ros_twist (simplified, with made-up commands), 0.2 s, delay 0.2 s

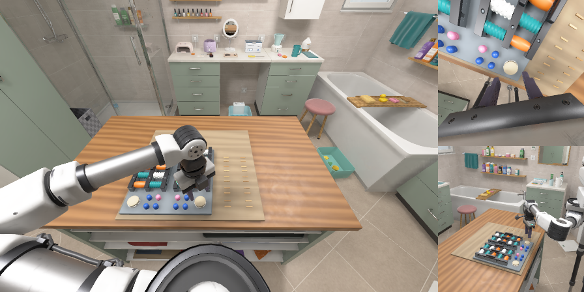R 533 11 106, 0 -1 -100, 47 -88 0, 47. Base. Camera 251 -13 588, 71 -11 -70, -16 -99 0

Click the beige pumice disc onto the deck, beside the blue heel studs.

twist: {linear: {x: -0.001, y: -0.001, z: 0.133}, angular: {x: 0.00, y: -0.01, z: 0.00}}
gripper: {position: 0.101}
cmd_vel: {linear: {x: 0.000, y: 0.000}, angular: {z: 0.00}}
